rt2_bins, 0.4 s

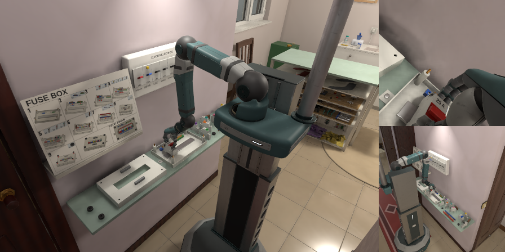R 40 -430 81, -1 -2 -100, -2 -100 2, 39, tips 15 19 124, 21 73 125, 5 73 125. Base. Camera 789 360 936, -63 -54 -56, -67 74 3

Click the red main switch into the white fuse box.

0 129 128 119 128 128 128 190 128 128 128 128 128 128 128 128 128 128 128 128
